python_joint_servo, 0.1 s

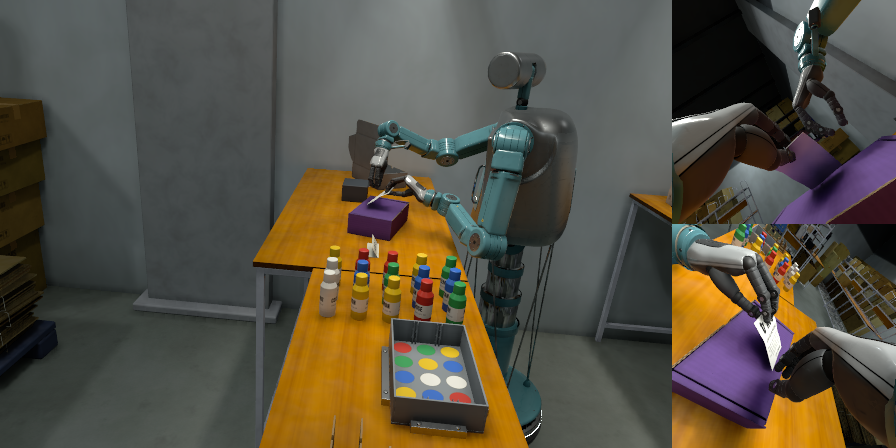R joints 61 10 -43 75 68 -84 -39, 518 -8 143, 0 0 -100, 10 99 0, 14, tips 15 33 124, 21 61 125, 4 61 125. L joints 4 18 -52 117 -85 -55 83, 445 72 146, 91 0 -42, -42 0 -91, 0, tips 15 -42 124, 20 -53 125, 4 -52 125. Torso joints 376. Base. Camera -8 1818 658, 33 -88 -34, -93 -37 6
right.servo_j([1.070, 0.173, -0.755, 1.310, 1.194, -1.474, -0.682])
right.gripper.move(0.014)
right.move_thumb(0.015, 0.033, 0.124)
right.move_index(0.021, 0.061, 0.125)
right.move_middle(0.004, 0.061, 0.125)
left.servo_j([0.075, 0.320, -0.908, 2.047, -1.482, -0.954, 1.457])
left.gripper.move(0.000)
left.move_thumb(0.015, -0.042, 0.124)
left.move_index(0.020, -0.053, 0.125)
left.move_middle(0.004, -0.052, 0.125)
torso.move(0.376)
base.move(0.000, 0.000, 0.000)

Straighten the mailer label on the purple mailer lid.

right.servo_j([1.050, 0.166, -0.766, 1.315, 1.180, -1.455, -0.678])
right.move_thumb(0.015, 0.032, 0.125)
right.move_index(0.021, 0.061, 0.126)
left.servo_j([0.054, 0.328, -0.926, 1.999, -1.547, -0.967, 1.538])
left.move_thumb(0.015, -0.055, 0.120)
left.move_index(0.020, -0.044, 0.121)
left.move_middle(0.005, -0.047, 0.122)
